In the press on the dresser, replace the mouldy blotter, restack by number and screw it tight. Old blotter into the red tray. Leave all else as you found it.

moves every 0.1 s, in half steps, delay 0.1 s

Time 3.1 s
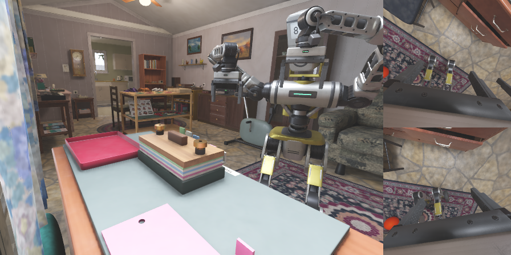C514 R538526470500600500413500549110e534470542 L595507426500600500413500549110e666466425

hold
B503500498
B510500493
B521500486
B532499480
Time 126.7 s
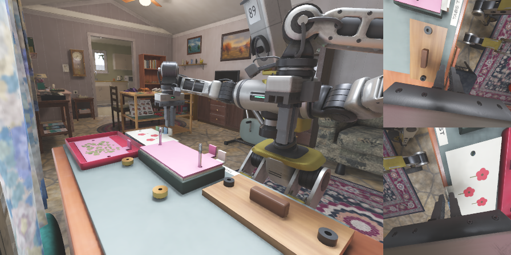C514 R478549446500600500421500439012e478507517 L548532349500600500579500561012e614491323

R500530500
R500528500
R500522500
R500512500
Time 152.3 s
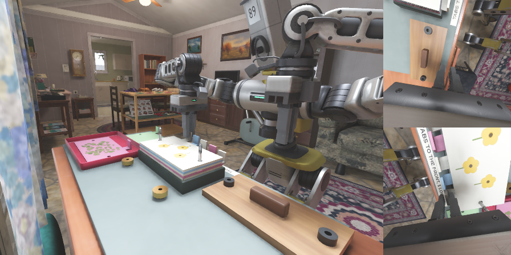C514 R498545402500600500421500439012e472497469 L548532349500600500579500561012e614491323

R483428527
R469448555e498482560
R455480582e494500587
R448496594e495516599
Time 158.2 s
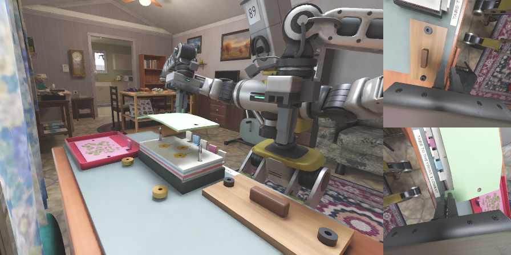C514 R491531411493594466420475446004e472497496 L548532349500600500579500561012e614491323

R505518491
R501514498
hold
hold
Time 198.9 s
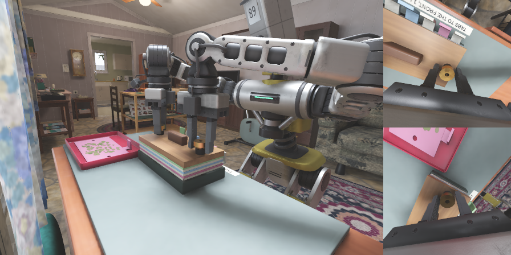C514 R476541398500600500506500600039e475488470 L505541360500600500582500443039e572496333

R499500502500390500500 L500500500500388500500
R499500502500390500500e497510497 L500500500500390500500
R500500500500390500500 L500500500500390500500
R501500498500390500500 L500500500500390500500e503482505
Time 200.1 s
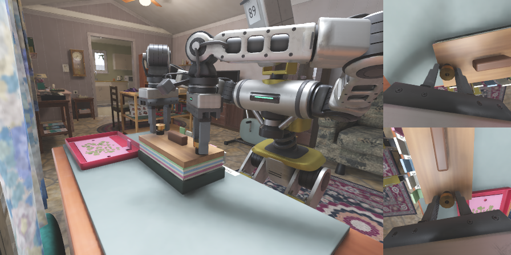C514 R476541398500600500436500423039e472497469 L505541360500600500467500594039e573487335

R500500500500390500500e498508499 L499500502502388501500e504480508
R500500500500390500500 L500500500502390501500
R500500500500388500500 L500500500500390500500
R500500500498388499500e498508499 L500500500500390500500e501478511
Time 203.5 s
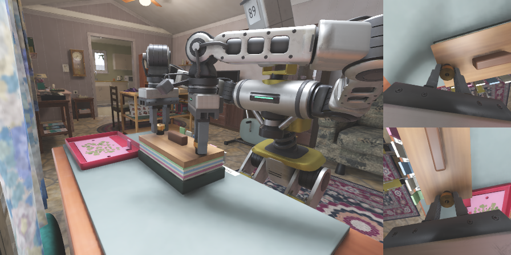C514 R476541398500600500421500438029e472497469 L505541360500600500487500599031e573488335

R500500497500566500500 L500500500500566500500
R500500497500594500500 L500500500500594500500e498512496
R500500497500608500500 L500500500500608500500
R500500497500610500500e506484499 L500500500500610500500
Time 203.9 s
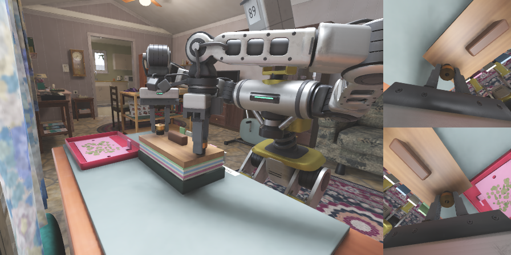C514 R476541398500600500400500490029e472495470 L505541360500600500543500590031e573490334

R500500497500612500500 L500500500500612500500e498512496
R500500497500608500500 L500500500500608500500
R500500497500582500500 L500500500500582500500
R500500497500554500500 L500500500500554500500
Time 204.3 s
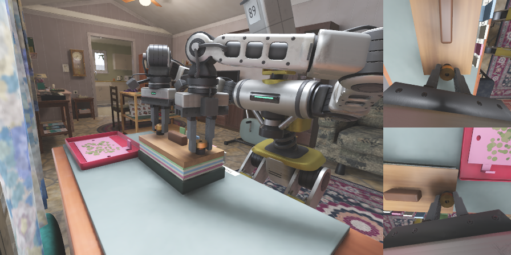C514 R476541398500600500423500563029e473492470 L505541360500600500594500534031e572493333

R500500500500496500500 L500500500500496500500
hold
hold
hold
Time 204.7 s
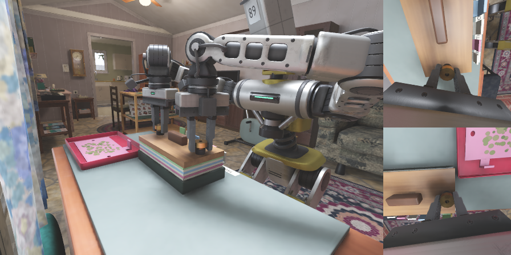C514 R476541398500600500426500567029e473492470 L505541360500600500596500529031e572494333

hold
R500500500500542500500 L500500500500542500500
R500500500500588500500e504484501 L500500500500588500500e498506499
R500500500500610500500 L500500500500610500500
R500500500500604500500 L500500500500604500500
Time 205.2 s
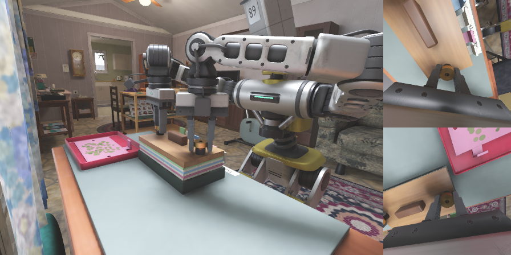C514 R476541398500600500458500591029e474491470 L505541360500600500599500489031e572495333

R500500500500566500500 L500500500500566500500
R500500500500526500500 L500500500500524500500
hold
hold
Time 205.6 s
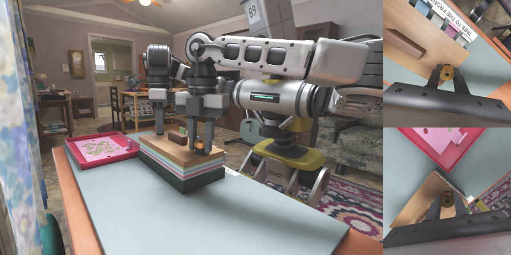C514 R476541398500600500495500600029e474489470 L505541360500600500588500452029e571497332

R500500500500504500515 L500500500500502500515
hold
hold
hold
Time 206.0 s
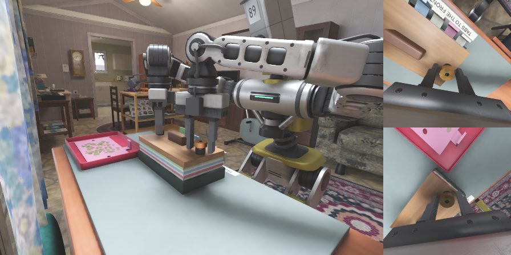C514 R476541398500600500496500600044e474489470 L505541360500600500587500451044e571497332

R500498500 L500498500
R500488500 L500488500
R499474502 L500474500
R499450507e511474506 L507450498e508472506
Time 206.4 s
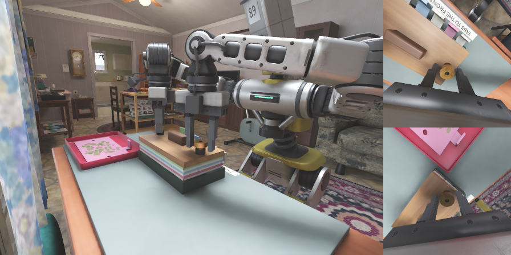C514 R476539398500600500497500600044e474489470 L505540360500600500587500451044e571497333

R501434518 L519432495e517462504
R499434543 L544434487
R496446566 L563446482
R498454573 L572454481e566470481
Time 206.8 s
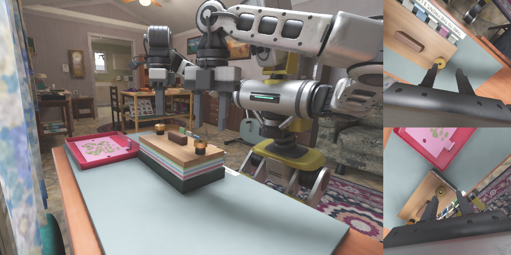C514 R476526405500600500497500600044e476483474 L512527358500600500587500451044e575490333

R498460570 L568460483e565468486
R499472553 L550472486e549480490
R499484530 L530484491e531486497
R499494514 L512492494e516490500
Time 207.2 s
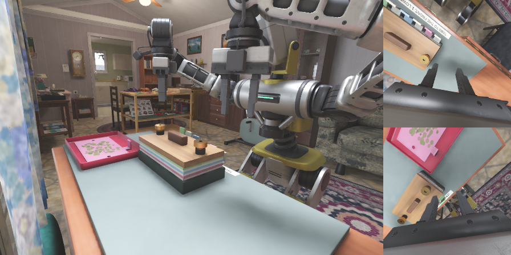C514 R475519418500600500497500600044e477482487 L525519354500600500587500451044e588485329

L504496498
R500500500
hold
hold
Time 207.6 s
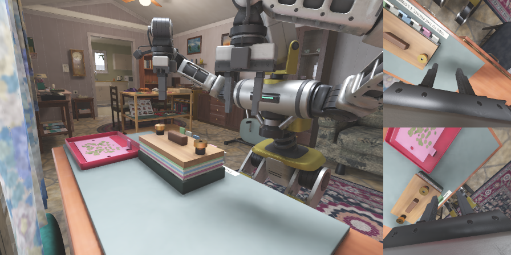C514 R475518419500600500497500600044e477482489 L526518354500600500587500451044e590484329

hold
hold
hold
hold
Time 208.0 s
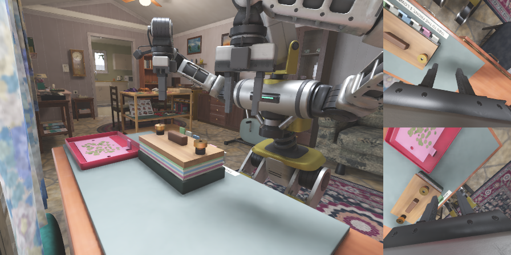C514 R475518419500600500497500600044e477482489 L526518354500600500587500451044e590484329

hold
hold
hold
hold
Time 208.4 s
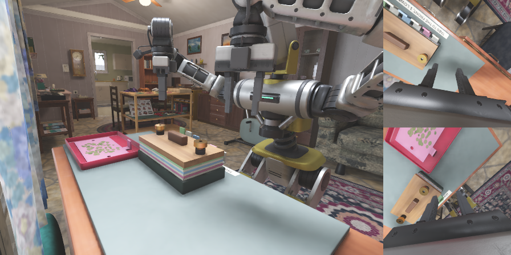C514 R475518419500600500497500600044e477482489 L526518354500600500587500451044e590484329

done
